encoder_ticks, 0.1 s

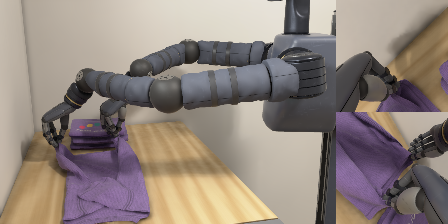R joints 94 15 -98 85 66 -60 36, 606 34 869, 6 -18 -98, 78 62 -6, 0, tips 12 42 124, 21 45 124, 2 49 126, -13 47 122, -27 49 109. L joints 82 11 -79 48 49 -66 51, 769 111 862, 3 1 -100, -99 -17 -3, 0, tips 13 -44 124, 21 -48 125, 2 -50 127, -13 -47 122, -28 -49 110. Torso joints 586. Base. Camera 263 1206 1226, 14 -96 -23, -99 -14 -2
3114,2215,933,3010,2803,1361,2462,0,12,42,124,21,45,124,2,49,126,-13,47,122,-27,49,109,2985,2178,1153,2595,2601,1296,2628,0,13,-44,124,21,-48,125,2,-50,127,-13,-47,122,-28,-49,110,586,0,0,2048

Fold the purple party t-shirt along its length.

3107,2195,933,2965,2822,1367,2412,0,19,75,107,18,30,116,5,39,121,-13,47,122,-27,49,109,2985,2178,1153,2595,2601,1296,2628,0,19,-76,107,19,-30,116,5,-38,120,-13,-47,122,-28,-49,110,586,0,0,2048
